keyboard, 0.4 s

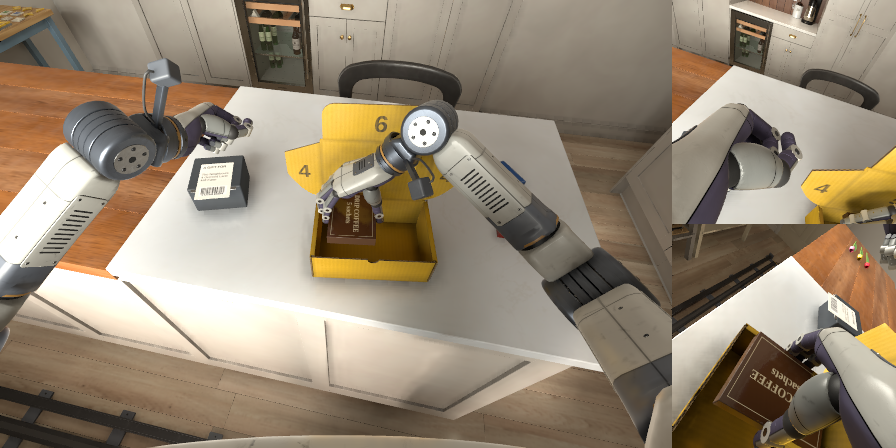R 32 475 389, 0 100 0, -100 0 5, 86, tips 15 -5 125, 21 97 125, 4 96 125, -12 96 122, -28 107 100. L -148 352 461, 73 64 24, 31 0 -95, 0, tips 34 -64 103, 21 -42 63, 5 -40 64, -10 -38 59, -22 -37 54. Base. Head 0 52. Camera 592, 0 79 62, 100 0 0

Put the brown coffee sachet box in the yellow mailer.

R> a1 f46 w3 x15
